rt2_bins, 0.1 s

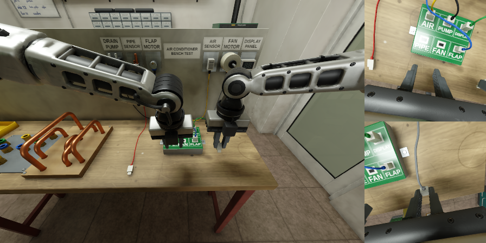R 399 -140 972, -2 1 -100, -5 -100 -1, 17. L 399 15 978, 24 -1 -97, 2 -100 2, 35. Base. Head -2 38. Camera 126 -3 1286, 79 -3 -62, -4 -100 0

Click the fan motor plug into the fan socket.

0 129 137 128 127 114 128 255 127 137 127 127 142 129 175 128 128 128 128 128
